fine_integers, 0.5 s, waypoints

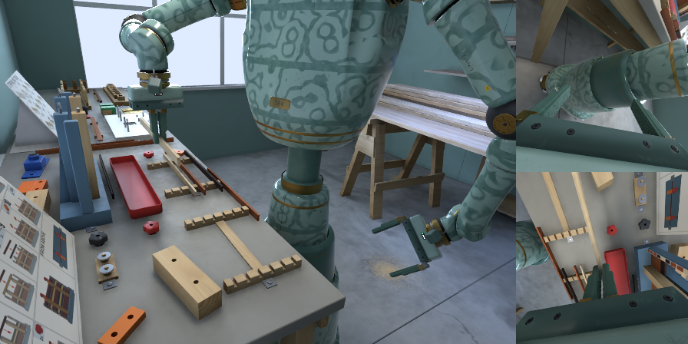R 355 -192 1026, 0 0 -100, 94 -35 0, 5. L -7 276 739, 30 -72 -62, -45 -68 58, 110. Base. Camera 768 444 1258, -72 -58 -39, -64 77 4
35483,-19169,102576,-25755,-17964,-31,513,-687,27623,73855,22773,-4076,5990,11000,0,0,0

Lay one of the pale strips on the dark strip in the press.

39605,-36266,111044,-25783,-17960,53,13,-683,27634,73851,22778,-4077,5985,11000,3,-7,0
